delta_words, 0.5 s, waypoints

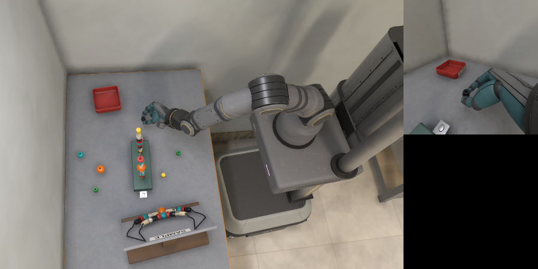R -65 1157 584, -65 75 -15, -22 0 97, 3, tips 13 29 104, 13 51 105, 6 38 53. Base. Camera 1959, 10 90 42, 99 -11 0

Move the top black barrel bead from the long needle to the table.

R left 1 down 31 away 2 tipaway 0 close 3t501510497i502489497m500500500 B500500500
